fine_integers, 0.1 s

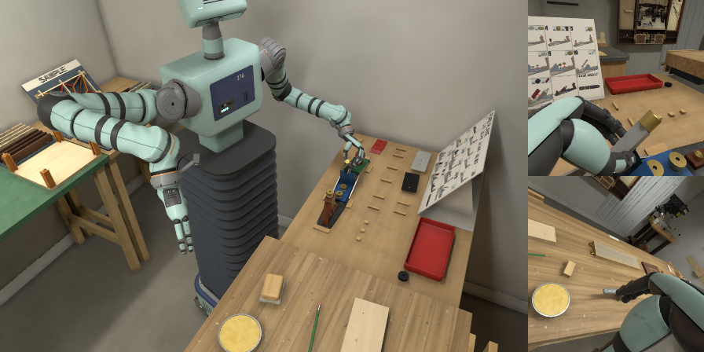R 396 -466 420, 0 0 -100, 87 -50 0, 81, tips 13 -10 103, 18 89 104, 3 90 105. L 330 336 116, 21 -69 -69, -96 -28 -1, 15, tips 13 -25 104, 19 -52 105, 5 -52 105. Base. Camera 972 -768 1081, -55 54 -63, 72 69 -5
39615,-46568,42024,-27165,-15748,-85,8060,1261,-1035,10330,1783,8898,10428,339,8962,10528,33001,33584,11633,20205,-15249,8672,1460,1260,-2509,10404,1930,-5217,10518,511,-5240,10508,0,0,0

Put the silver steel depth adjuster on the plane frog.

39630,-46579,42016,-27166,-15750,-88,8060,1258,-1031,10331,1785,8896,10429,337,8961,10529,33018,33332,11415,20216,-15248,8669,9,1406,-3979,9923,1816,-4336,10226,476,-4476,10196,3,14,2
